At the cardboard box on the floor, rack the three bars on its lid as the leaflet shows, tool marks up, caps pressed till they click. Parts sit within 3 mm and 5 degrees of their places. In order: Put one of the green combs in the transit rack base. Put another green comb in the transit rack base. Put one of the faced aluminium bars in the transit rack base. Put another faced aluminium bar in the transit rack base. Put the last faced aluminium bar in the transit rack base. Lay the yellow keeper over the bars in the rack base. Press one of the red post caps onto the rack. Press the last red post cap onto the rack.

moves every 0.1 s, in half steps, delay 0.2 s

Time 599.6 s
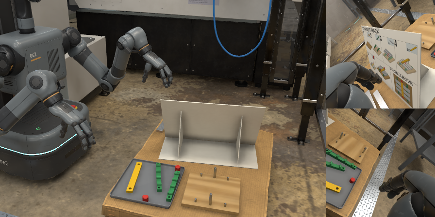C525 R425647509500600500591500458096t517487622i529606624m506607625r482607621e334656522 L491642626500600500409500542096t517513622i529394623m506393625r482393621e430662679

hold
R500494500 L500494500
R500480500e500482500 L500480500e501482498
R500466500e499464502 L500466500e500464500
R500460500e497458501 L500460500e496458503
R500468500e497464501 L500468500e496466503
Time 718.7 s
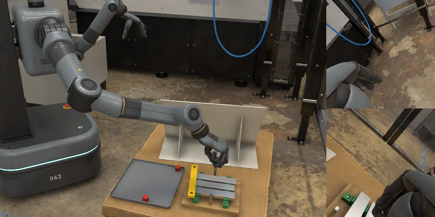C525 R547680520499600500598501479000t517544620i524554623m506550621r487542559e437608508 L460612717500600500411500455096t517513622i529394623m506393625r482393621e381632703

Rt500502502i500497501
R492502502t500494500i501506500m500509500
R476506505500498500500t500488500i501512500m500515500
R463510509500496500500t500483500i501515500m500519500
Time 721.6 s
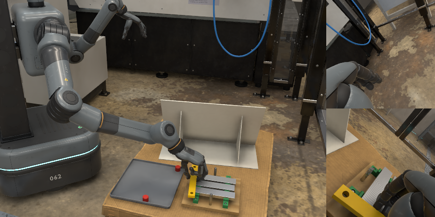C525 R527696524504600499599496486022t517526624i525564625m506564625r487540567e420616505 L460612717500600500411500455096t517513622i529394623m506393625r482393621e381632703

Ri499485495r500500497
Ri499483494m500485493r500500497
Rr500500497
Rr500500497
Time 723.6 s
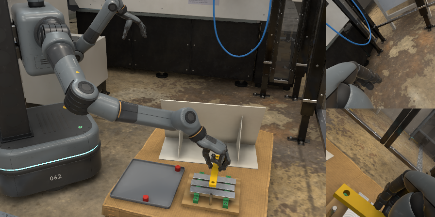C525 R546681519506600500598494479018t517530623i525564624m506564624r486542557e434610507 L460612717500600500411500455096t517513622i529394623m506393625r482393621e381632703

R497518501
R497534501
R497542501
R497540501
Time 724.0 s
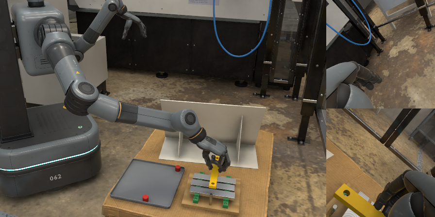C525 R546685519506600499598494479018t517530623i525564624m506564624r486542557e434612508 L460612717500600500411500455096t517513622i529394623m506393625r482393621e381632703

R498532499
R500522500
R500512500
hold
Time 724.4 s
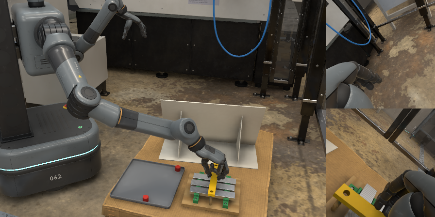C525 R545692519506600500598494479018t517530623i525564624m506564624r486542557e434616511 L460612717500600500410500455096t517513622i529394623m506393625r482393621e381632703

hold
R498502499
R497500501
hold
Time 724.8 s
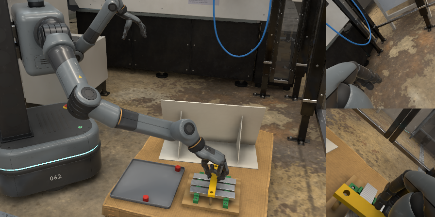C525 R545692519506600499598494479018t517530623i525564624m506564624r486542557e434616511 L460612717500600500410500455096t517513622i529394623m506393625r482393621e381632703

R500502500
R500504500
R500506500
R500504500
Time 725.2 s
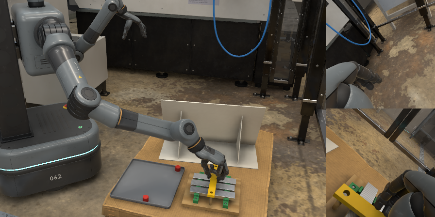C525 R545693519506600499598494479018t517530623i525564624m506564624r486542557e434616512 L460612717500600500411500455096t517513622i529394623m506393625r482393621e381632703

hold
hold
R500506500
R500512500
R500514500
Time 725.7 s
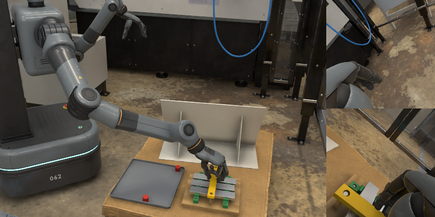C525 R545694519506600499598494479018t517530623i525564624m506564624r486542557e434617512 L460612717500600500411500455096t517513622i529394623m506393625r482393621e381632703

R500514500
hold
hold
hold
